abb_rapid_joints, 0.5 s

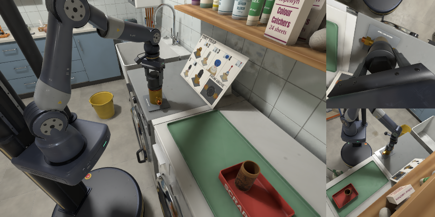R joints -60 37 74 0 69 166, 310 431 994, 0 0 -100, -96 28 0, 71. Torso joints 504. Base. Camera 583 -300 1448, -23 73 -64, 96 27 -4
MoveAbsJ [-59.9,37.0,74.1,-0.2,68.9,166.4], vmax, fine, tool0;
g_MoveTo 71.4;
Set_torso [504.2];
Set_base [0.0,0.0,0.0];

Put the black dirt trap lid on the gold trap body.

MoveAbsJ [-59.9,37.1,74.2,-0.2,68.9,166.4], vmax, fine, tool0;
g_MoveTo 82.8;
Set_base [0.1,0.0,0.0];
